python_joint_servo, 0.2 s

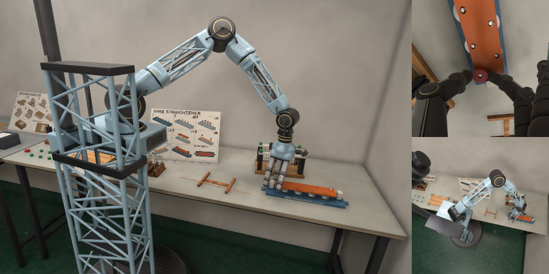R joints 35 54 -38 102 49 41 90, 373 -596 76, 0 0 -100, -99 17 0, 27, tips 0 -26 175, 30 107 170, 0 24 178, -30 98 175. Torso joints 576. Base. Camera -694 -687 653, 85 38 -36, 41 -91 2
arm.servo_j([0.609, 0.951, -0.660, 1.774, 0.849, 0.723, 1.572])
arm.gripper.move(0.027)
arm.move_thumb(0.000, -0.026, 0.175)
arm.move_index(0.030, 0.107, 0.170)
arm.move_middle(0.000, 0.024, 0.178)
arm.move_ring(-0.030, 0.098, 0.175)
torso.move(0.576)
base.move(0.000, 0.000, 0.000)

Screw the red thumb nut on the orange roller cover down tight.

arm.servo_j([0.587, 0.912, -0.689, 1.785, 0.822, 0.752, 1.592])
arm.gripper.move(0.043)
arm.move_thumb(0.000, -0.034, 0.176)
arm.move_index(0.030, 0.118, 0.162)
arm.move_middle(0.000, 0.032, 0.178)
arm.move_ring(-0.030, 0.112, 0.166)
